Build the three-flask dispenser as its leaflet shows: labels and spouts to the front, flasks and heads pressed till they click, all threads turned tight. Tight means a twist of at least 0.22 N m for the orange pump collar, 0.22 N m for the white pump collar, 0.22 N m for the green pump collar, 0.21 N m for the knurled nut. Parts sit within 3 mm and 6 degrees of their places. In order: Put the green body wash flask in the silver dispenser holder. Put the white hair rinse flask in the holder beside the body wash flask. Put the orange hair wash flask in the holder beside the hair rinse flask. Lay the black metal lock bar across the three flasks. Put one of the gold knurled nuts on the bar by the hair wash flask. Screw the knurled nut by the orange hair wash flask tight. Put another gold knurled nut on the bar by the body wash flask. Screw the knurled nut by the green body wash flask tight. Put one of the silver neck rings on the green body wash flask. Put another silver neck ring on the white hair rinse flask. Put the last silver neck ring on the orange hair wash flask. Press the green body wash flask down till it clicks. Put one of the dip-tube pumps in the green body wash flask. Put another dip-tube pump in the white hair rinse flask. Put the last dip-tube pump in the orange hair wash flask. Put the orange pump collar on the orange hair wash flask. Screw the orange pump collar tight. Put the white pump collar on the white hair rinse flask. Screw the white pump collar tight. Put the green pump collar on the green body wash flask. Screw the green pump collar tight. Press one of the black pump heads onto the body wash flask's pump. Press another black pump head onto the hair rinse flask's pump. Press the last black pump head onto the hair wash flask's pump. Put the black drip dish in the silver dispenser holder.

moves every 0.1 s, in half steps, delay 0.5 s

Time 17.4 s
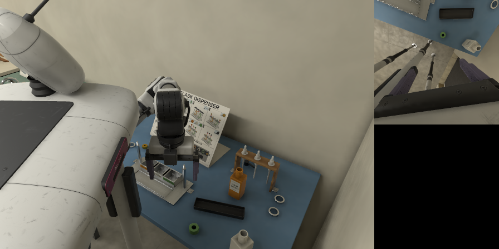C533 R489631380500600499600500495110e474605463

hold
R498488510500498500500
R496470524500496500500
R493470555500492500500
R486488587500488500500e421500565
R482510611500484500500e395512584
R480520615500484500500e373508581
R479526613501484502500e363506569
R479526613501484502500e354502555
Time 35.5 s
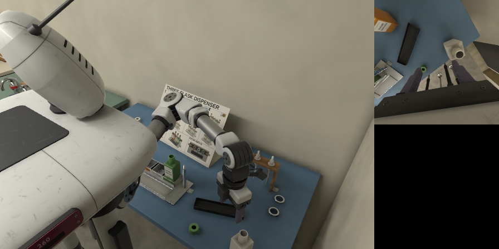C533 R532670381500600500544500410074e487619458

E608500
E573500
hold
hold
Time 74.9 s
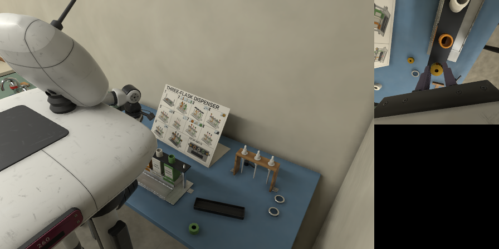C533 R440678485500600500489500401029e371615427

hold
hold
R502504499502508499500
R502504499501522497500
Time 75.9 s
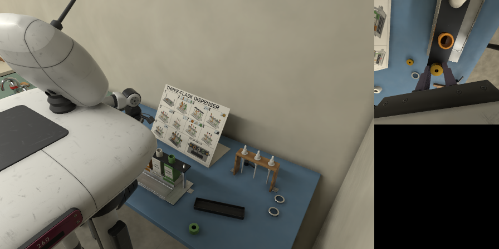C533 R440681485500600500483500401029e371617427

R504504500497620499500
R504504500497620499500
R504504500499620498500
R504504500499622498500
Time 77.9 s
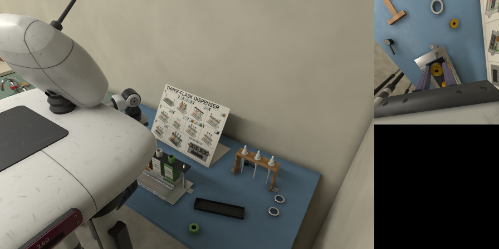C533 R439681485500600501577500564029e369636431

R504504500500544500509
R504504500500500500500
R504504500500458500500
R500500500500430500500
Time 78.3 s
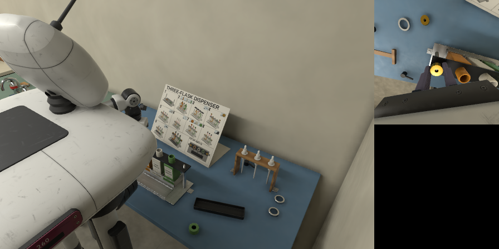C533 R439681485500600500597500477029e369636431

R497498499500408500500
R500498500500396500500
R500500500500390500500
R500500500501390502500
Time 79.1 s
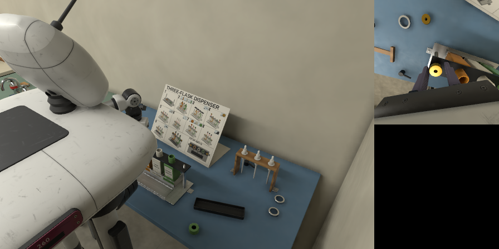C533 R440682485500600500600500502038e369634431

R500498500500390500500
R500500500502390499500
R500500500501390502500
R500500500501390502500
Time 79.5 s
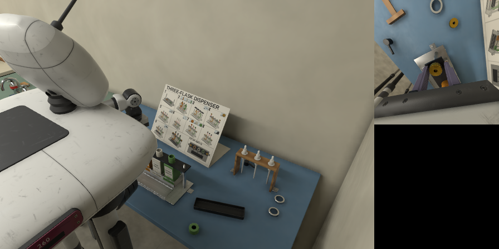C533 R440682485500600500570500571038e369630430

R500498500500388500500
R499500498502388499500
R500500500503390501500
R500500500500390500500
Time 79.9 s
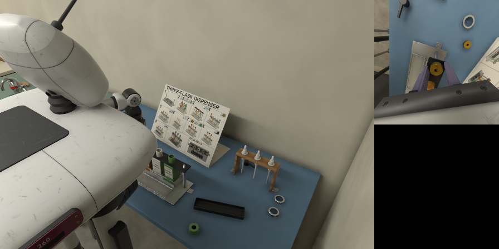C533 R440682485500600500500500600038e369625429

R500498500500390500500
R498500501500388500500e501494497
R500500500501390502500
R500500500501390502500e502494499
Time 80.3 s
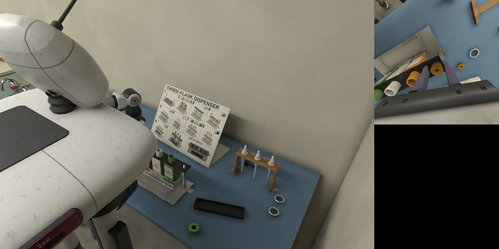C533 R440681485500600500429500571038e370619428

R500498500501390502500e498504501
R500498500502388499500
R500500500502388499500e497506499
R500500500501392502492e500508504
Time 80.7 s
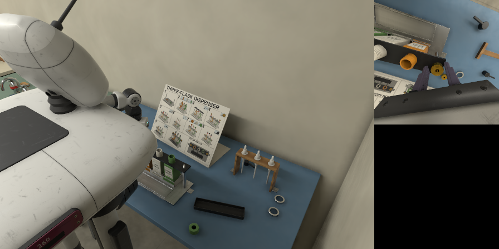C533 R440681485500600500400500501038e372614427

R500500500500402500500
R500500500500418500500
R499500498500450500500
R500500500500480500492
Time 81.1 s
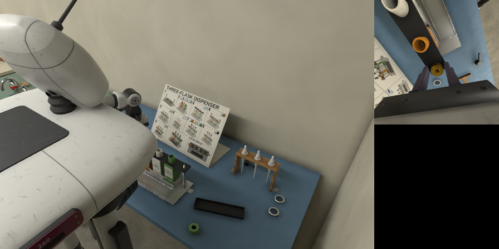C533 R440681485500600500428500430038e372614427

hold
R500500500500500500492
hold
R500500500500502500492
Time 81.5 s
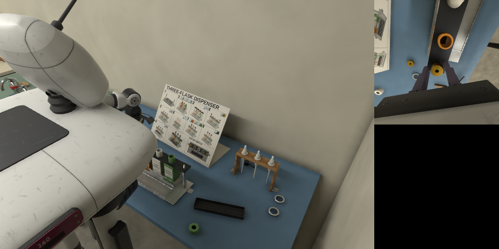C533 R440681485500600500489500401032e372613427

hold
hold
R500500500500508500500
R500500500500522500500
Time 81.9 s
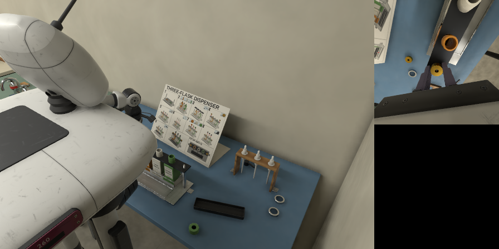C533 R440681485500600500498500400028e372612426

R500500500500546500500
R500500500500572500500e494526507
R500500500500592500500
R500500500500604500500
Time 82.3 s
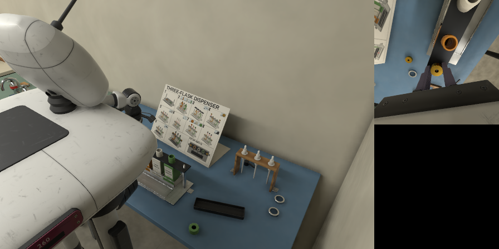C533 R440681485500600500498500400027e372612426

R501500502498608501500
R501500502498610501500
R503500501500610500500
R503500501499610498500e497534508
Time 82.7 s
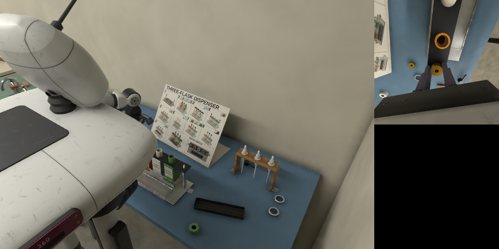C533 R440681485500600500468500405027e371615427

R503500503497610499500
R503500503498612501500
R503500503499612498500
R503500503499612498500
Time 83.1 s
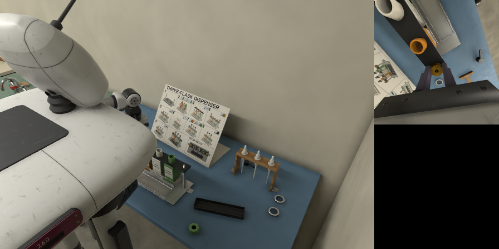C533 R440681484500600500412500452027e370621428

R505500502499610498500
R505500502499610498500
R505500502499610498500
R507500501497612499500
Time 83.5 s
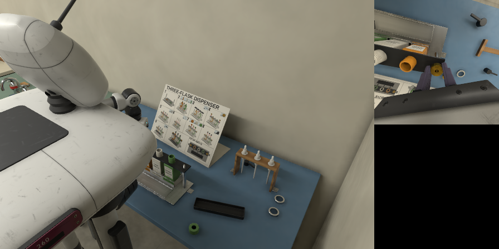C533 R439681484500600500402500517027e369627429

R507500501497612499500e501524508
R507500501497610499500
R506500499497610499500
R506500499497612497500e500494500
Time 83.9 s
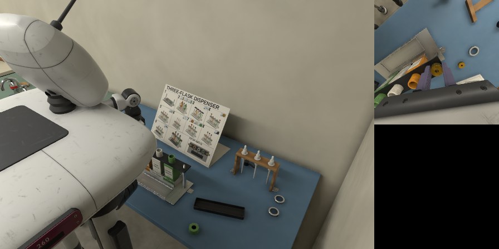C533 R439681484500600500442499582027e369631430

R506500499497612499500e503484501
R506500499497610499500
R505500498497610499500
R505500498496612500500
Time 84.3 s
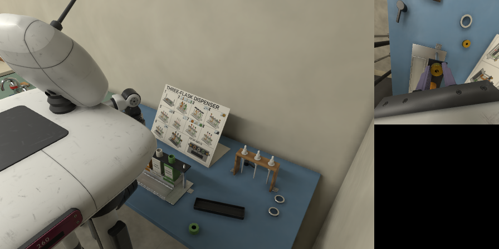C533 R439681485499600501525499597027e369635431

R505500498496612500500e505496506
R505500498498608501500e503482501
R504500498498598501500
R504500498498582501510
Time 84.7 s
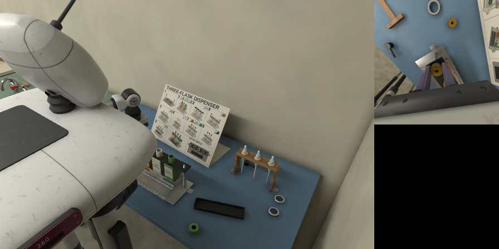C533 R439681485500600501586500551027e369635430

R504500498498542501500
R504500498498498501500
R504500498500456500500
R504500498500428500500
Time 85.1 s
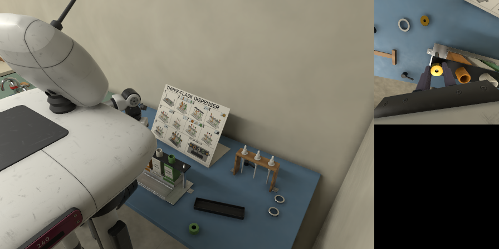C533 R439681485500600501599500486027e369635431

R499500498500406500500
R497500499500394500500
R500500500500390500500
R500500500500390500500
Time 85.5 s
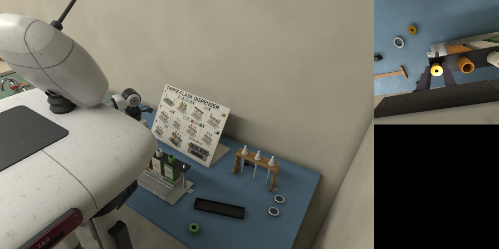C533 R440681485500600500585500447027e369636431

R500500500500388500500
R500500500500388500500
R500500500500388500500
R500500500500388500500e504466494
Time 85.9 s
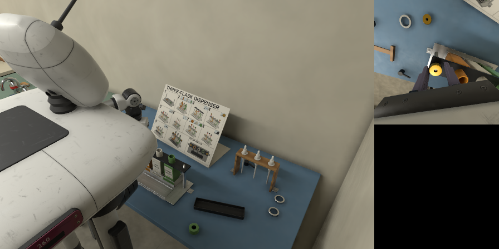C533 R440681485500600500600500494037e369632430

R500500500501388502500
R500500500501390502500
R500500500502390499500
R500500500502388499500
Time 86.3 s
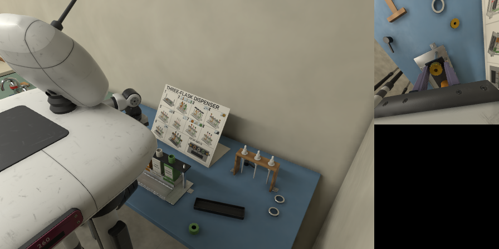C533 R440681485500600500568500573037e369628430

R500500500500388500500
R500500500500388500500
R500500500501388502500e506476495
R500498500501388502500e499500498
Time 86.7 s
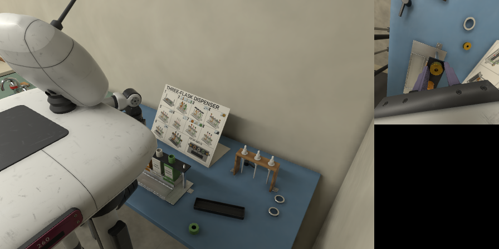C533 R440681485500600500496500600037e370621429

R500500500500390500500
R500500500502390499500e497506499
R500500500501388502500e496508502
R499500498501388502500
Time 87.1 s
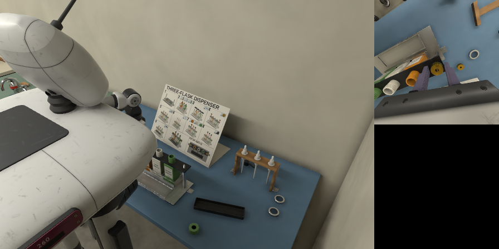C533 R440682485500600500426500568037e371615427

R500500500501388502500e500496500
R500500500500388500500e497504499
R500500500500388500500
R500500500501392502492e504490498
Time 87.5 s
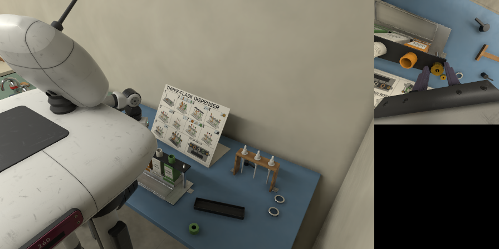C533 R440681485500600500400500496037e372614427

R500498500501402502500
R500500500500418500500e504490498
R498500501500450500500
R500502500500480500492
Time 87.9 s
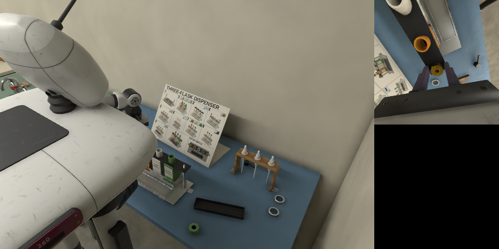C533 R440681485500600500432500426037e371615427

hold
R500502500500500500492
hold
hold
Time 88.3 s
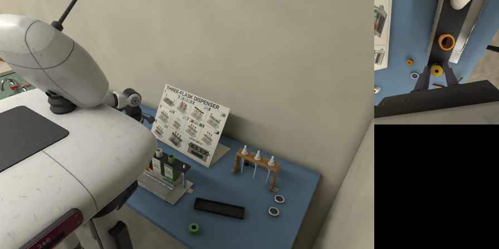C533 R440681485500600500494500400030e372612427

R500502500500510500500
R500502500500522500500
R500502500500548500500
R500502500500572500500
R500502500500594500500
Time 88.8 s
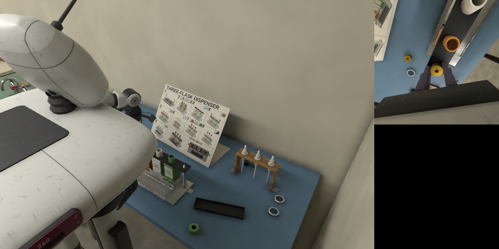C533 R440681485500600500504500400029e373611426

R500502500500606500500
R501502502499612498500e490540507
R501502502499614498500
R501502502499614498500
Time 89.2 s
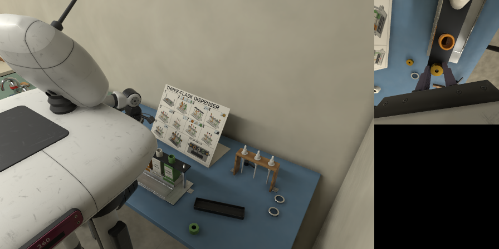C533 R440681485500600500488500401029e372613427

R501502502500614500500
R503502503500614500500
R503502503499614498500
R503502503499614498500
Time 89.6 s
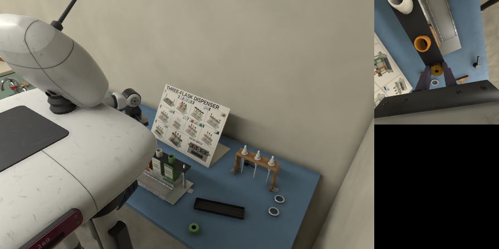C533 R440681484500600500421500439029e370618428

R503502503499614498500
R505500502499614498500e500534509
R505500502499614498500
R505500502499614498500
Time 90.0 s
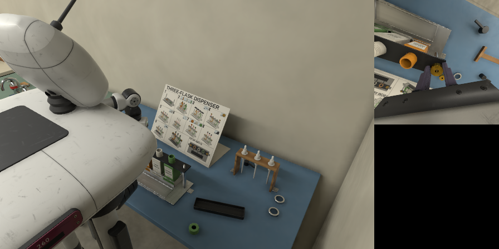C533 R439681484500600500401500513029e369624429

R507500501499614498500
R507500501499614498500
R507500501497614497500
R506500499497614497500
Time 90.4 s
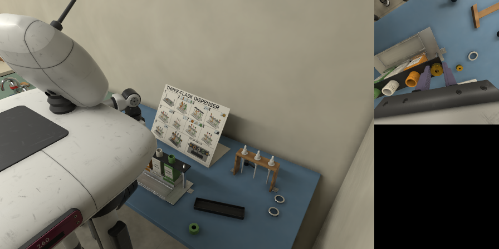C533 R439681484499600500439499580029e369629430

R506500499497614499500
R506502499497614499500e503484501
R506502499497614499500
R505502498497614499500
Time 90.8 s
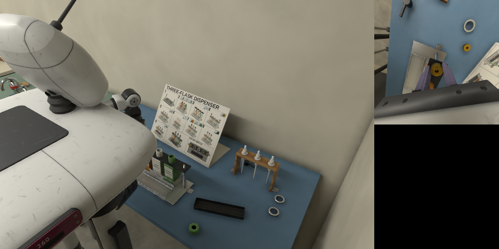C533 R439681485499600501513499599029e369634430

R505500498497614499500
R505500498497614499500
R505500498497612499500
R505500498497600499500
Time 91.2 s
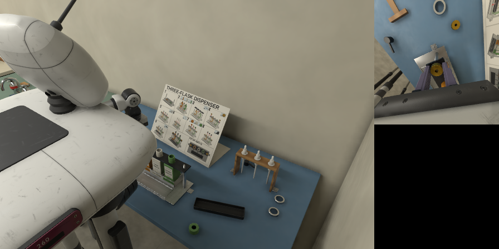C533 R439682485500600501580500560029e369635431

R504500498499582498510
R504500498499544498509
R504500498500502500500
R504500498500458500500
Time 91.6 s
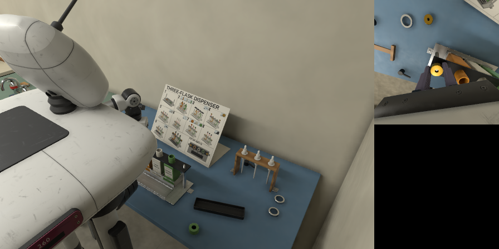C533 R439682485500600500599500486029e369637431

R504500498500428500500
R500500500500408500500
R498500501500396500500
R499500498500388500500
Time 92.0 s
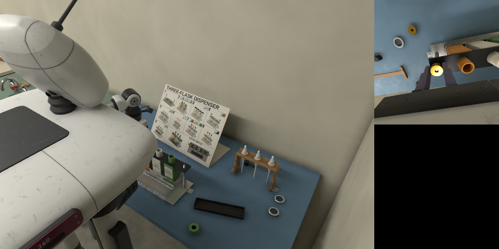C533 R440682485500600500583500445029e369639432

R500500500502386499500
R500500500502388499500
R500500500500388500500
R500500500500388500500
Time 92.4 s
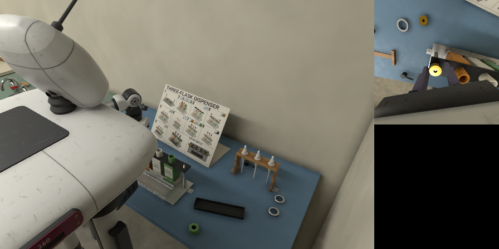C533 R440682485500600500600500494038e369637432

R500500500500388500500
R500500500500388500500
R500500500501388502500
R500500500501388502500
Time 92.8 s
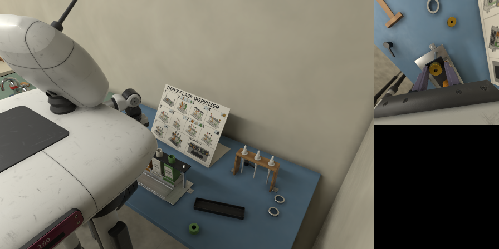C533 R440682485500600500575500567038e369633430

R500500500500388500500
R499500498502386499500e499482492
R500500500503386501500
R500500500501388502500
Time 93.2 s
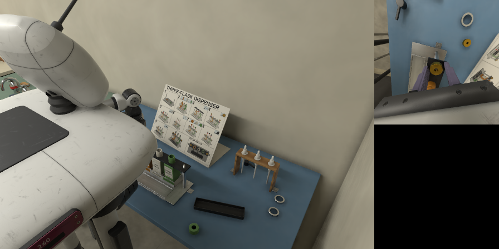C533 R440682485500600500505500600038e369629430

R500500500500388500500
R500500500500388500500
R500500500502388499500
R500500500501388502500
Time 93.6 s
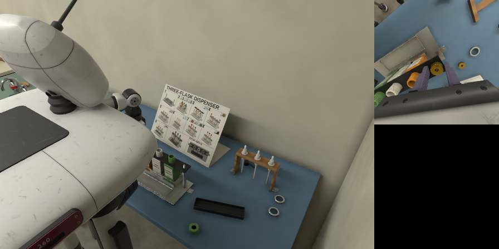C533 R440682485500600500440500580038e370624429

R499500498501388502500e506476495
R500498500500388500500e497504499
R500500500502388499500
R498500501501388502500e498504501
